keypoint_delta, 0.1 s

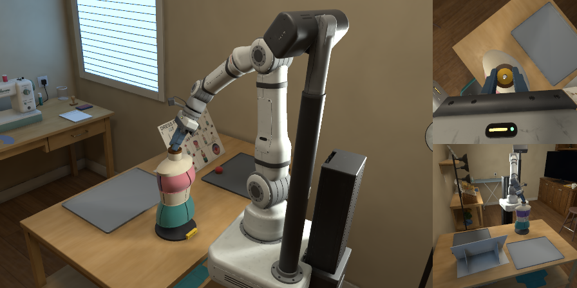R -135 596 1268, -45 88 -16, -35 0 94, 29. Base. Camera 977, 2 42 91, 100 -4 0

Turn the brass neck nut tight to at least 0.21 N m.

R503499477475500575512500523 B500500500
